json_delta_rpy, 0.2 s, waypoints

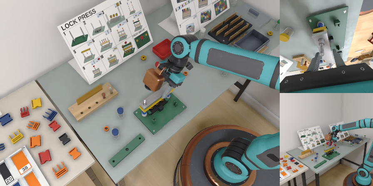R 488 13 111, 16 42 -89, -93 36 0, 41. Camera 304 525 949, 26 -47 -84, -88 -48 0

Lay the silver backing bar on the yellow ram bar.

{"arm": {"position": {"x": 0.4, "y": 0.8, "z": -0.4}, "rotation": {"roll": -0.1, "pitch": 0.0, "yaw": 0.0}, "grip": 0.42}}
